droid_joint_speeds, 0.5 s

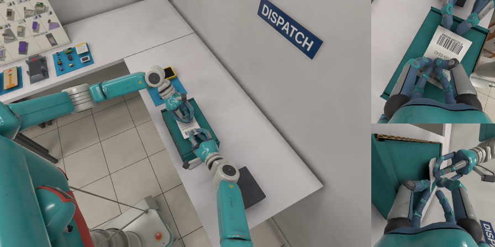R joints 71 24 -90 62 6 25 112, 552 68 104, 18 93 -31, 74 9 67, 20, tips 0 -17 123, 17 0 123, 0 17 123, -17 0 124. L joints 45 31 -28 72 -101 72 -97, 573 153 90, 17 -65 -74, -56 -68 47, 7, tips 0 11 124, 11 0 123, 0 -10 123, -10 0 123. Torso joints 472. Base. Camera 345 -222 792, 25 44 -86, 81 -58 -6

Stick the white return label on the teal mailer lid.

[0.00, 0.34, 0.01, 0.40, 0.01, -0.06, -0.01, 0.48, 0.000, -0.047, 0.000, 0.045, 0.000, 0.000, 0.000, 0.046, 0.000, -0.047, 0.000, 0.000, 0.00, -0.02, -0.02, 0.03, -0.02, -0.02, 0.04, 0.89, 0.000, 0.000, 0.000, 0.000, 0.000, 0.000, 0.000, 0.000, 0.000, 0.000, 0.000, 0.000, 0.000, 0.000, 0.000, 0.000]
